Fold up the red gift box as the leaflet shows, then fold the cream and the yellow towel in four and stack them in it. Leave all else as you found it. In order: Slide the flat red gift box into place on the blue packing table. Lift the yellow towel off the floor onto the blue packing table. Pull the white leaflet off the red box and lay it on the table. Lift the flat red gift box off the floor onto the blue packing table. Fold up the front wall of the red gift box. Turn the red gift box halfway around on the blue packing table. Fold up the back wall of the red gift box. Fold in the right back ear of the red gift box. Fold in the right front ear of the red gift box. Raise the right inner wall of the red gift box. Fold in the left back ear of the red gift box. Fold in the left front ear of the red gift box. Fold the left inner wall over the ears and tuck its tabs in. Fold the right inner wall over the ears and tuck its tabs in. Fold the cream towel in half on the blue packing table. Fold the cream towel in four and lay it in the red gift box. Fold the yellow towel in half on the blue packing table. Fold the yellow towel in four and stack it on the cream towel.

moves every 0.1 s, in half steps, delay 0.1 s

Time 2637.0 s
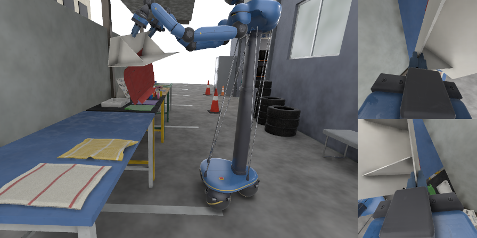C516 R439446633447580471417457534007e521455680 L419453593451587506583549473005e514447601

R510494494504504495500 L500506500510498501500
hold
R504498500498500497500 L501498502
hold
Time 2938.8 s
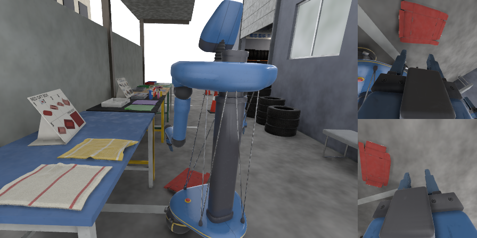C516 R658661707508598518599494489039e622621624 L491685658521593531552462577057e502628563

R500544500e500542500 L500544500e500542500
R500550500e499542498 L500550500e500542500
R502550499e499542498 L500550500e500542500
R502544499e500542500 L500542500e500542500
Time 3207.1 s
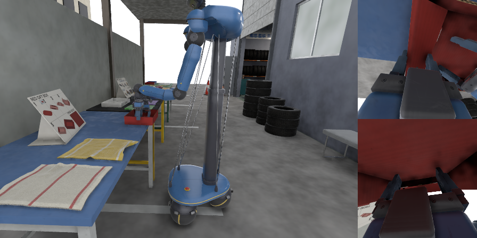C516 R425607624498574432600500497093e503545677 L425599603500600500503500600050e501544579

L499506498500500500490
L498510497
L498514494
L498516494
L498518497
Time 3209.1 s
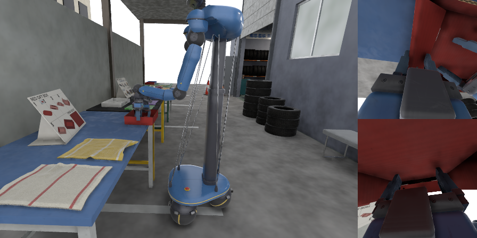C516 R425607624498574433600500497093e503545677 L425600602500600500503500600042e501544579

R502514499 L499526503
L497502502
hold
hold
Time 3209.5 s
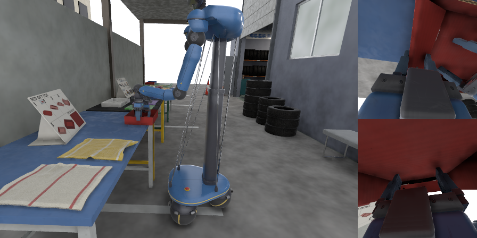C516 R425607624498574433600500497093e503545677 L425600602501600500503500600042e501544579

hold
hold
hold
L497502502503500501500
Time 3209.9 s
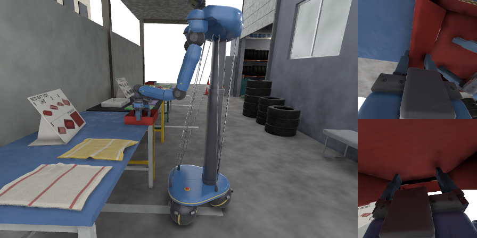C516 R425607624498574432600500497093e503545677 L425600602501600500503500600042e501544579

L497500502510500501500
R500512500 L497498502517500501500
L497498502519500500500
R502510499 L497500502514500500500
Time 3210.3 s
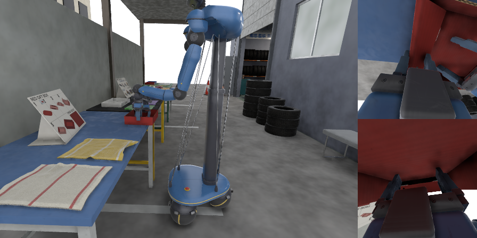C516 R425607624498574433600500497093e503545677 L425599602500600509503491600042e502544577

L497506502507500500500
L497512502
L498514504
R500512500 L498516504498500501500
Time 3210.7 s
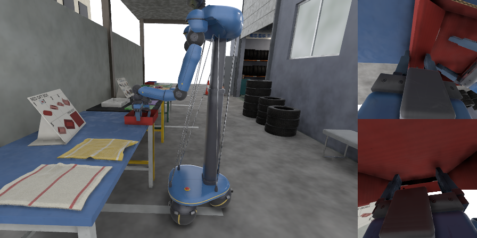C516 R425607624498574433600500497093e503545677 L425600602500599513503487599041e502544577

L499518503493500500500
L499518503488500500500
L499516503488500500500
L499510503493500500500
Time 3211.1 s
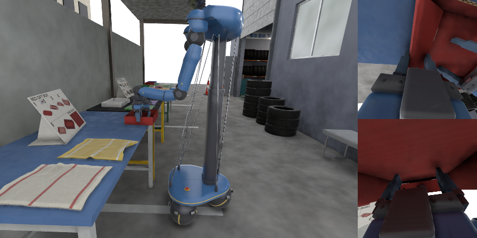C516 R425607624498574433600500497093e503545677 L425602602500600507503493600042e502544578

hold
hold
R502510499 L498512497497500499490
L499516491494500499490
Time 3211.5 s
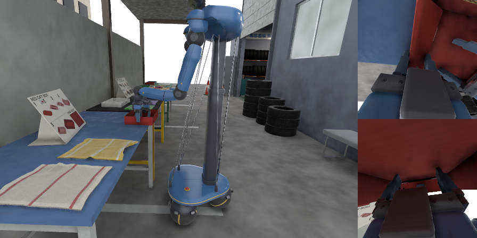C516 R425607624498574433600500497093e503545677 L425603602500600505503495600042e502544578

L498516489493500500490
L498514489491500501485
R500512500 L500512496
L500510500
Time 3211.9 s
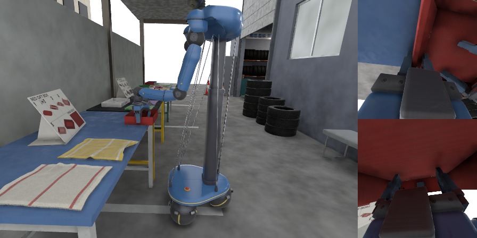C516 R425607624498574433600500497093e503545677 L425605600499600501503499600028e501544578

hold
L500510500499500498497
L500510500499500498497
hold
L500510500497500499490
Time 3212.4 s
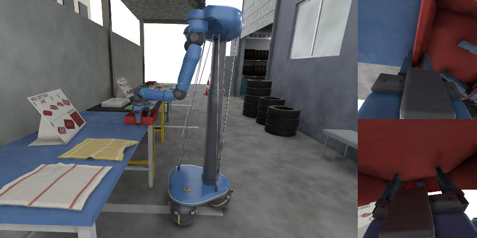C516 R425607624498574433600500497093e503545677 L425605600499600501503499600028e501544578

L500512496496500498490
L500512493494500499490
L500514488490500499500
L499514487486500500500
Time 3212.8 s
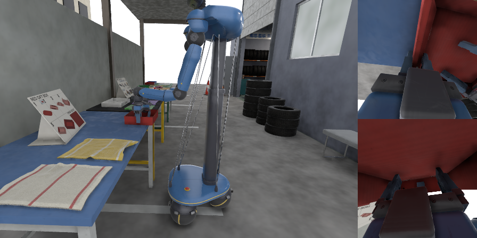C516 R425607624498574432600500497093e503545677 L425605600499600501503499600027e501544578

L499514484483500499500
L499516484483500499500
hold
L499516484486500500500
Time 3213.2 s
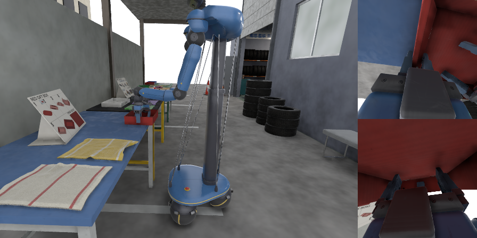C516 R425607624498573432600500497093e503545677 L425605600499600498503502600028e501544579

hold
hold
hold
L499512487493500500500
L499508487497500499500
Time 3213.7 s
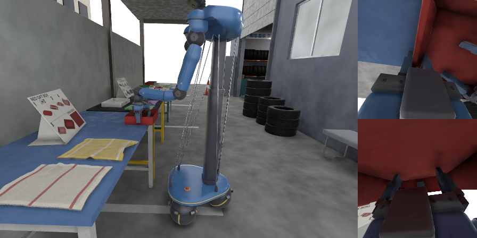C516 R425607624498573432600500497093e503545677 L425605600499600498503502600027e501544578

L500504488500500500500
L499500491504500500490
L500498493504500500490
L500496496502500499490
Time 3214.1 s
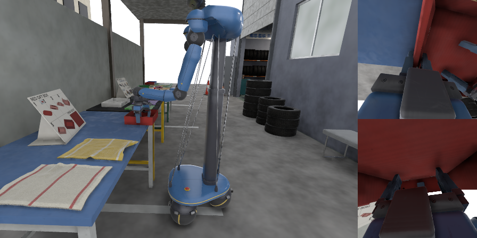C516 R425607624498574432600500497093e503545677 L424604599500600505503495600023e502544577

L500496496499500498490
R501510502 L500496496497500499490
L500496496496500500490
L500496496496500500490
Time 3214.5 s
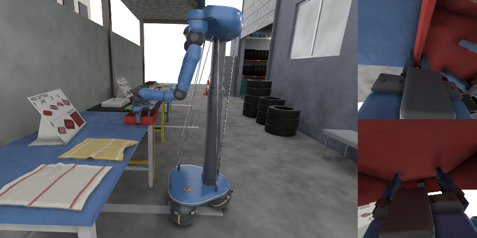C516 R425607624498574432600500497093e503545677 L425604599500600507503493600019e502544577

L498496497496500500491
L499496498496500500491
L499496498496500500492
L499496498496500500492
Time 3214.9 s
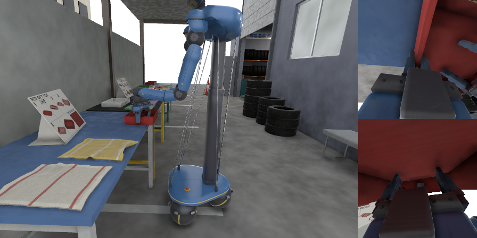C516 R425607624498574432600500497093e503545677 L425604599500600507503493600017e502544577

hold
R501510502
hold
hold
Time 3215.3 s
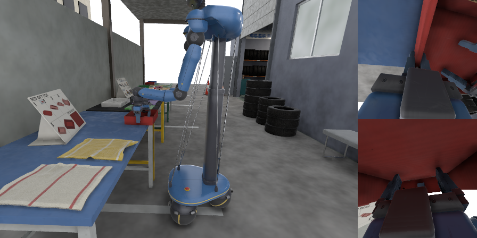C516 R425607624498574432600500497093e503545677 L425604599500600507503493600016e502544577

hold
L499498498491500501500
L498496497486500500500
L500496496481500500500
L500498496481500500500
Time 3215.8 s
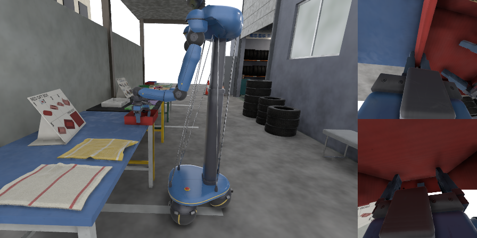C516 R425607624498574432600500497093e503545677 L424604598500600501503499600016e502544578

L500498496484500501500
L500498496484500501500
hold
hold
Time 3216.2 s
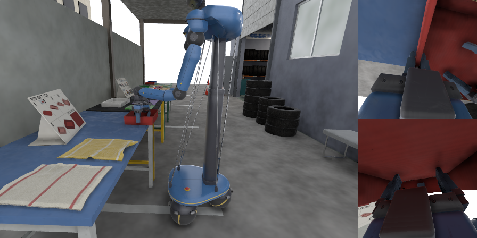C516 R425607624498574432600500497093e503545677 L424604598499600493503507600015e501544579

hold
hold
hold
L501500497490500499500
L500500496486500500500
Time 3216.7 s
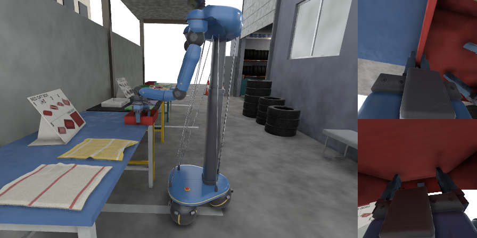C516 R425607624498574433600500497093e503545677 L424604597499600492503508600015e501544579

L500500496486500500500
L500500496486500500500
L500500496488500500500
hold
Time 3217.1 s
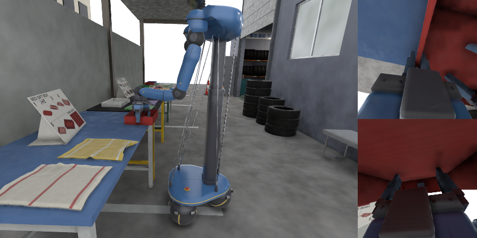C516 R425607624498574432600500497093e503545677 L424604597499599486503514599016e501544580

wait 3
L500502496493500500500
L500508496
L500514496
R503512501 L500520496
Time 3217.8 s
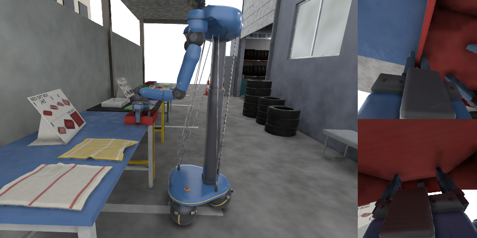C516 R425607624498574432600500497093e503545677 L424604597499599485503515599016e500543580

L500524496
L500526496
R502514499 L500526496
L500526496
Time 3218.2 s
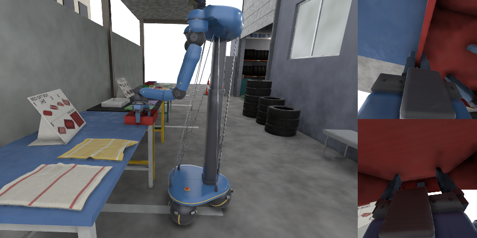C516 R425607624497574432600500496092e503545677 L424604597499599485503515599017e500543580

R502516499 L501528494
hold
hold
hold
R500514500 L501528494
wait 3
R502502503 L502518496
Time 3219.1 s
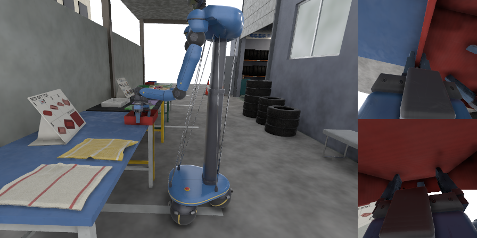C516 R425607624497574432600500496092e503545677 L424605597498599486503514599017e500544580

R502488506 L502512496
R498466511 L502510496
R498446515
R499432517
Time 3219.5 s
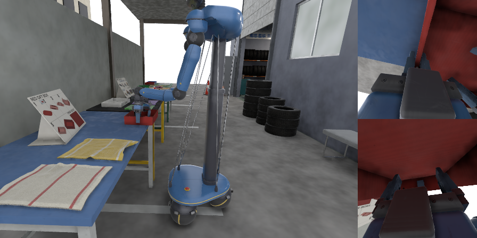C516 R425602626498574433600500497093e505546677 L424605597498599486503514599017e501544580

R497426518500496500500
R496440517505488504500
R497462514511478510500
R499478510513472513500
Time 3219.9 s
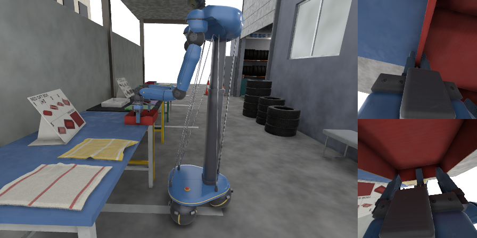C516 R425588630499575434600502500093e505546678 L424605597498599486503514599017e501544580

R500488507513470513500 L501510494
R500494507515470512500 L498510489
R498494508515470512500 L495510482
R498496508515470512500 L489508471
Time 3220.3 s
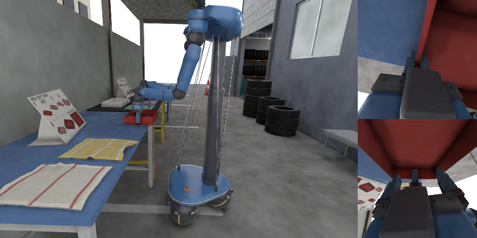C516 R426585632505583444596511526093e500545676 L424605596498599486503514599017e500544579

R497496507513472513500 L485508462
R497496507513472513500 L483508454
R498498508515470512500 L480508449
R498498508516470514500 L477506446
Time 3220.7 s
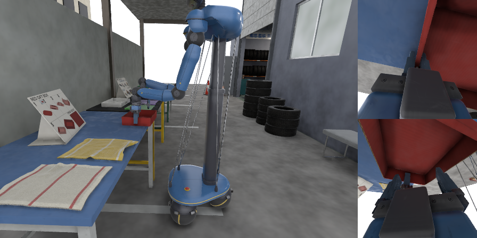C516 R425584634508589455586516548093e498544675 L420605589498599486504514599017e498543578

R497498507516472514500 L479506445
R497498507513472513500 L479506445
R497496507513470513500 L477506446
R495496508513470513500 L478504447
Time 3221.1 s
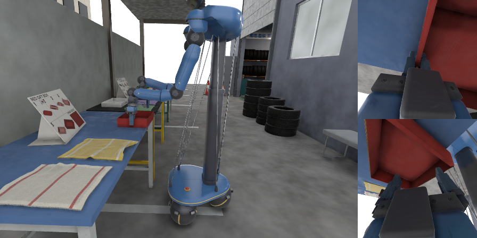C516 R425583636507594467571518568093e497543673 L415605578498599486504514599017e494542575

R495498508515470512500 L478504447
R497500507515470512500 L477504446
R497498507512470511500 L477504446
R497498507510470512500 L477502446
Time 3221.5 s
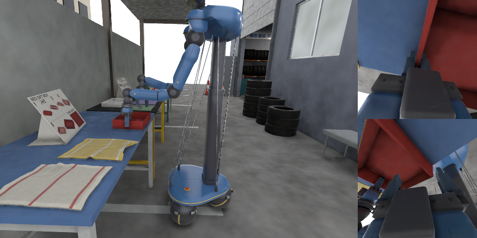C516 R424582637504598478551516584093e496543672 L410605567499599486504514599017e489540573

R495496508510470512500 L477502446
R495496508510470512500 L476502447
R494498506510470512500 L477500448
R494498506509468511500 L477500448
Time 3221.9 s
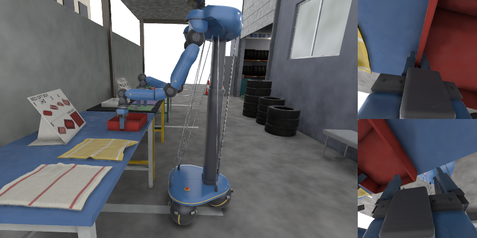C516 R423582639499599487529513595093e497543671 L405605556499599486504514599017e484538569

R494496506509468511500 L477502448
R494496506509468511500 L478502455
R496498505508468509500 L483500461
R496498505508468509500 L489500471
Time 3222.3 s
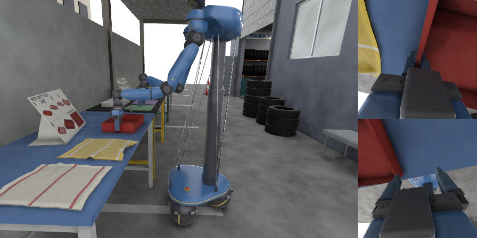C516 R422581640493600493504508600093e498544671 L400604547499599486504514599017e478534565

R494496506506468510500 L492500479
R494496506505466508500
R494498506505466508500 L498502497
R493498504505466508500
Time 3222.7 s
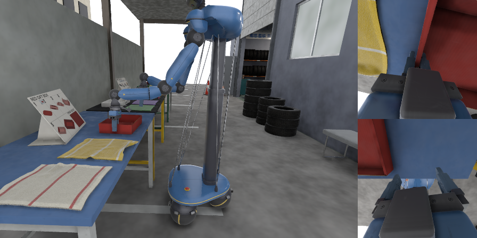C516 R421580641488599495478502597093e500544672 L398604543499599485503515599017e476533564

R493498504504466507500
R493496504504468507500
R493496504503468505500
R496498505503466505500
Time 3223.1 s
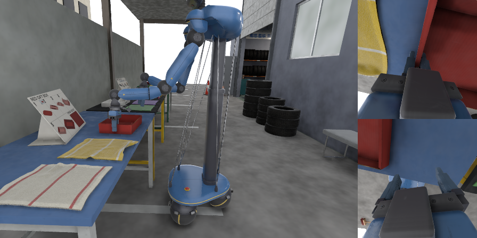C516 R420579642484599495454497588093e501544672 L398604543499599486504514599017e476533564

R496498505503466505500
R493498504502466503500
R493498504502466503500
R495498503502464503500
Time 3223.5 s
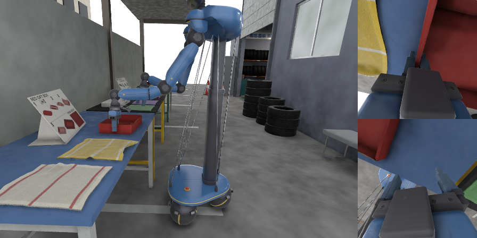C516 R418579643483598492432494573093e501545673 L398604543499599485504515599017e476533564

R495498503502464503500
R493498504501466502500
R496498505501466502500
R496498505502466503500
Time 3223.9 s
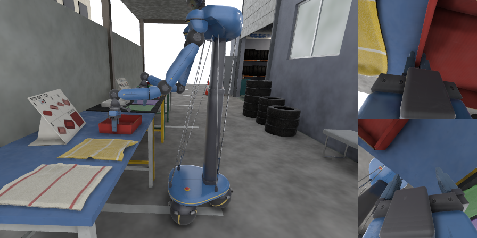C516 R417579644483598489415491552093e500544673 L398604543499599486504514599017e476533564

R496498505502466503500
R493498504502466503500
R493498504502466503500
R495498503501466502500
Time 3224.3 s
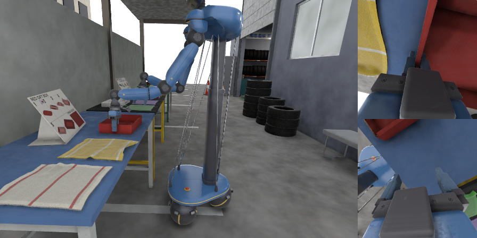C516 R416578645484598486405488527093e499544674 L398604543499599486504514599017e476533564

R496498505503466501500
R496498505504470502500
R497498502501476502500
R498500501501482502500
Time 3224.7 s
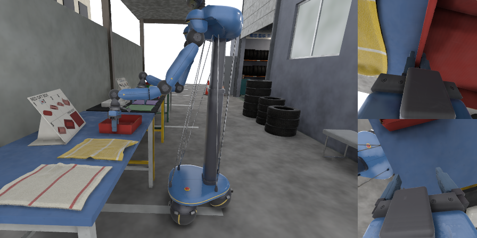C516 R415578646486598484401487503093e497544674 L398604543499599486504514599017e476533564

R498500501501486502500
hold
hold
hold
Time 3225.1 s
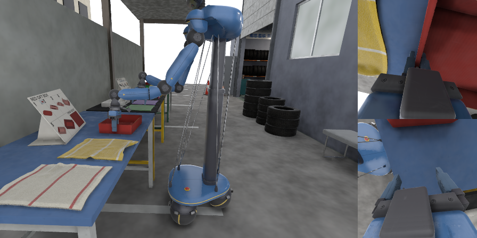C516 R415578646487598483401486495093e497544674 L398604543499599486504514599017e476533564

L500502500493498500524
hold
hold
hold
hold
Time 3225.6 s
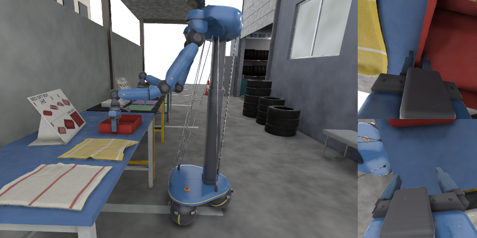C516 R415578646487598483401486495093e497544674 L398605543499599484503516599038e476533564

hold
hold
hold
L501492502
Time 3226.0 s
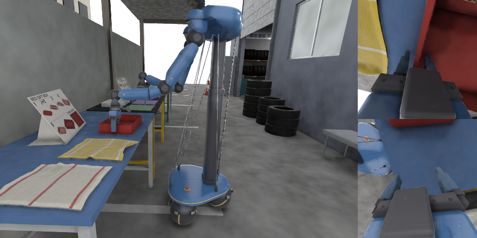C516 R415578646487598483401486495093e497544674 L398605543499598483503517598041e476533565

L501480502
L501466502
L500454504
L501442509500506500500
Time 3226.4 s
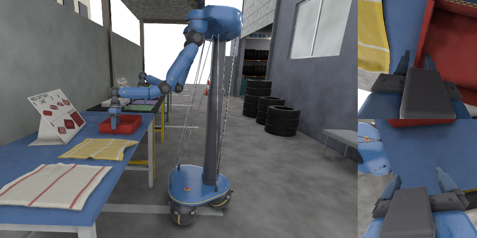C516 R415578646487598483401486495093e497544674 L398598544499598482503518598041e478534565

L503434512501512502500
L505442516501520502500
L505462518501528502500
L506478520502534499500
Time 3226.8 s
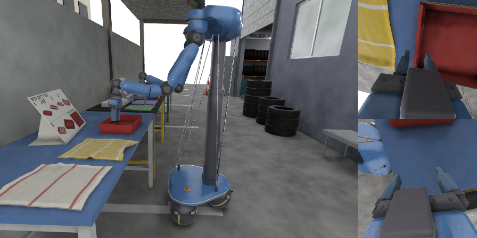C516 R415578646487598483401486495093e497544674 L399586546496598483514517597041e480535566

L506484520502534499500
L504486521501534502500
L506486520502534503500
L507486519502534503500
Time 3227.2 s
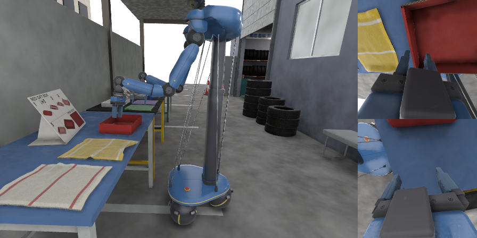C516 R415578646487598483401486495093e497544674 L400582552490599487542516589041e484538568

L508488521501534502500
L508488523501534502500
L509488525503534501500
L511492529503534501500
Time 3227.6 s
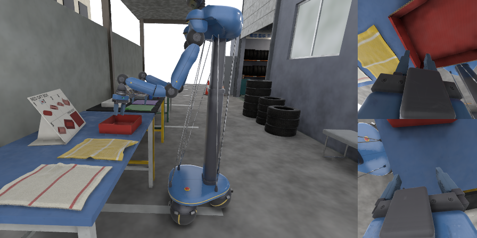C516 R415578646487598483401486495093e497544674 L402580556486599490561516577041e487539568

L513494532503534501500
L517496534504534502500
L519498538504534502500
L520498539504534500500
